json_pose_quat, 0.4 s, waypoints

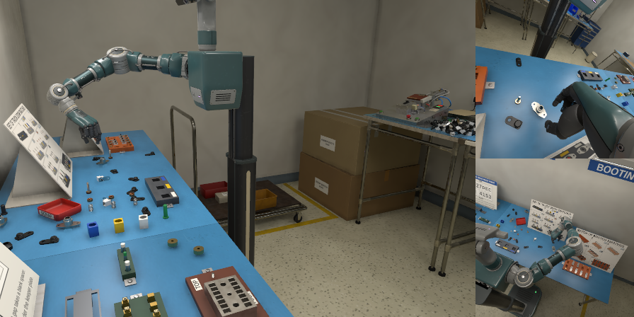R 507 -188 1004, -7 -9 -99, -79 61 0, 20, tips 15 23 124, 15 72 126, 6 44 74, -10 40 66, -22 39 59. Base. Camera 544 1381 1389, -39 -87 -30, -91 41 1
{"arm": {"position": [0.507, -0.188, 1.004], "rotation": [0.053, 0.439, -0.896, 0.027], "gripper": 0.020, "thumb": [0.015, 0.023, 0.124], "index": [0.015, 0.072, 0.126], "middle": [0.006, 0.044, 0.074], "ring": [-0.010, 0.040, 0.066], "little": [-0.022, 0.039, 0.059]}, "base": [0.000, 0.000, 0.000]}

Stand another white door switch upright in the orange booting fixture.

{"arm": {"position": [0.503, -0.104, 0.999], "rotation": [0.068, 0.589, -0.804, 0.051], "thumb": [0.015, 0.022, 0.124], "index": [0.015, 0.071, 0.125], "middle": [0.006, 0.043, 0.074], "ring": [-0.010, 0.040, 0.065], "little": [-0.021, 0.039, 0.059]}}
